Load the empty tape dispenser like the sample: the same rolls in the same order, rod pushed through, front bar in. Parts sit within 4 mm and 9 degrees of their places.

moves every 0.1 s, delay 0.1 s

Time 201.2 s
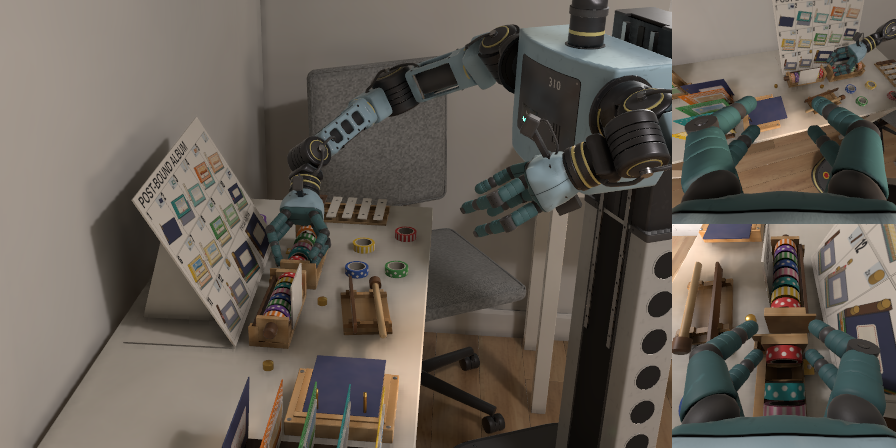C524 R484685627490560421401500513050t519466631i519533631m481532631r481468631e537636729 L553622535422553532538500593056t519536631i519464631m481464631r481536631e671588535

R526465529506506499500
R537473541508509498500
R544481549509511497500
R549491554510512496500
R550499556511512496500
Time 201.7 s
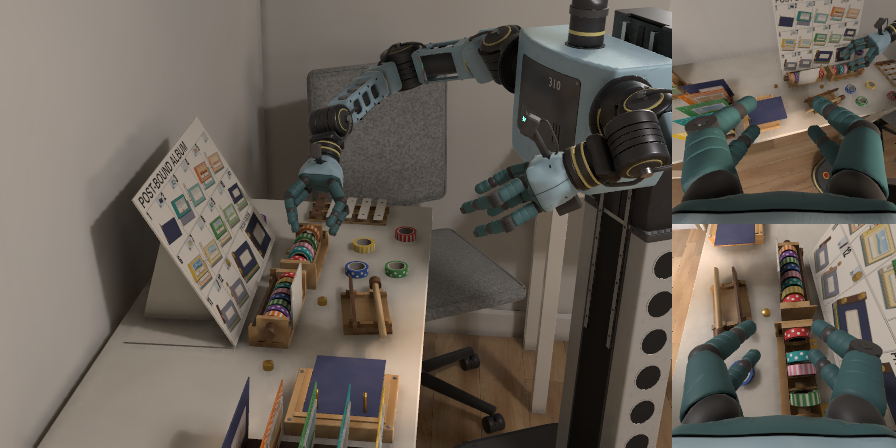C524 R493673638483566427403500523056t519464631i519536631m481536631r481464631e543625743 L553621535422553532538500593056t519536631i519464631m481464631r481536631e671588535

R550508557511512496500
R548515555511511496500
R543522549510510496500
R536526541508508497500
R524524528506506498500
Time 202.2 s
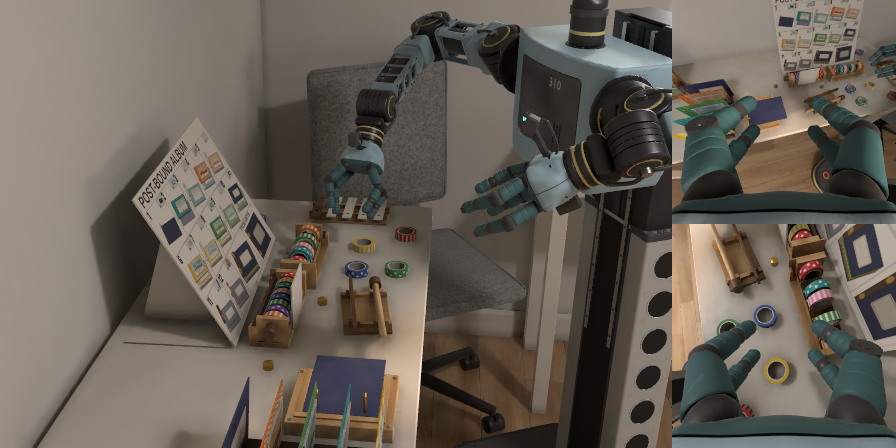C524 R512675660475576440408500538057t519464631i519536631m481536631r481464631e561612757 L553621535422553532538500593056t519536631i519464631m481464631r481536631e671588535

R515519516
R507511507
R503506503
hold
hold
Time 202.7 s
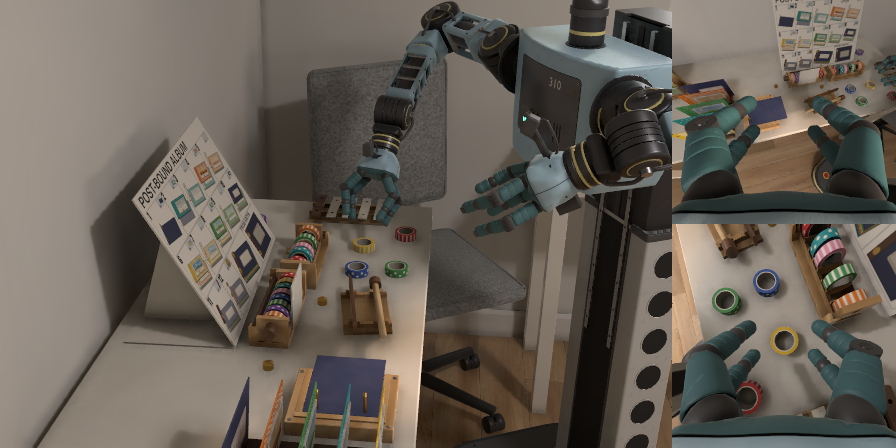C524 R518683667474580445410500543057t519464631i519536631m481536631r481464631e566609759 L553621535422553532538500593056t519536631i519464631m481464631r481536631e671588535

hold
R500504498
R498509495
R496518491
R494523488
R495525489
